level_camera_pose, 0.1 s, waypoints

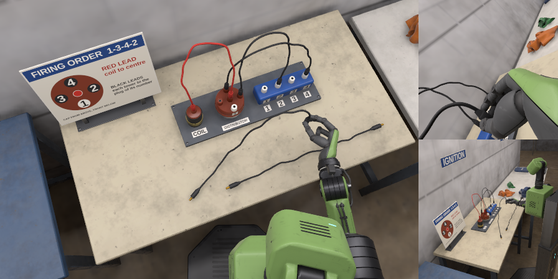R 312 1062 412, -66 13 74, 75 3 66, 10, tips 13 34 124, 23 59 125, 5 59 125, -11 43 56. Base. Camera 1242, 0 95 32, 100 0 0
R578765353434513574575503566010t500500500i500500500m500500500r500500500 B500500500

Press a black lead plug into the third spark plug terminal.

R578765353435514574575503566000t502520492i500492497m500489495 B500500482
